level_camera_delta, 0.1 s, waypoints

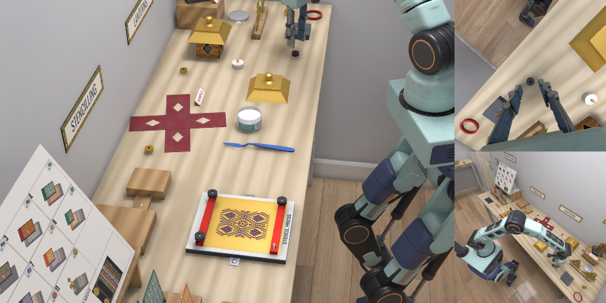R 188 1090 1918, 0 100 -1, -65 0 -76, 43. Base. Camera 1157, -2 63 78, 100 3 0

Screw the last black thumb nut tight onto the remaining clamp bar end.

R499501502501500500500 B500500500
